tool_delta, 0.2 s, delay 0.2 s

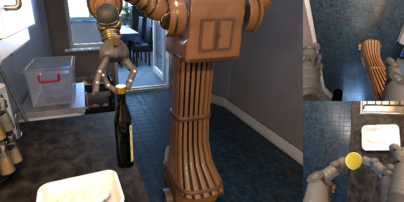R -97 247 707, 19 86 -47, -93 0 -37, 27, tips 0 -22 144, 23 77 145, 0 22 146, -23 78 145. L 766 183 1117, 0 100 0, -97 0 -26, 126, tips 0 76 145, 23 -74 147, 0 -74 147, -23 -74 147. Camera 535, 0 39 92, 100 1 0

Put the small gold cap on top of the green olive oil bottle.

R498501501500491500505t500496500i500500501m500503500r500500500 L500501500500500500500
